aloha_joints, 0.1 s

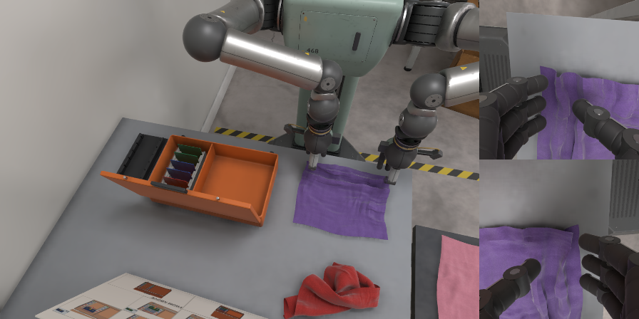R joints 113 10 -105 117 -69 15 17, 391 14 61, -1 1 -100, -100 0 1, 40, tips 0 -27 144, 23 28 147, 0 30 148, -23 28 147. L joints 122 49 -119 135 -73 12 -8, 389 224 60, -1 0 -100, 100 0 -1, 25, tips 0 22 144, 23 -19 146, 0 -21 147, -23 -19 147. Torso joints 591. Base. Camera 959 26 896, -51 -23 -83, -29 95 -9
[2.131, 0.851, -2.078, 2.349, -1.274, 0.217, -0.140, 0.20, 0.000, 0.022, 0.144, 0.023, -0.019, 0.146, 0.000, -0.021, 0.147, -0.023, -0.019, 0.147, 1.968, 0.175, -1.830, 2.042, -1.209, 0.266, 0.300, 0.32, 0.000, -0.027, 0.144, 0.023, 0.028, 0.147, 0.000, 0.030, 0.148, -0.023, 0.028, 0.147, 0.591, 0.000, 0.000, 0.000]

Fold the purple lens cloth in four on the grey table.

[2.109, 0.850, -2.084, 2.344, -1.263, 0.203, -0.143, 0.23, 0.000, 0.025, 0.144, 0.023, -0.022, 0.146, 0.000, -0.023, 0.147, -0.023, -0.021, 0.146, 1.953, 0.170, -1.843, 2.030, -1.202, 0.253, 0.291, 0.42, 0.000, -0.035, 0.145, 0.023, 0.033, 0.147, 0.000, 0.034, 0.147, -0.023, 0.033, 0.147, 0.591, 0.000, 0.000, 0.000]
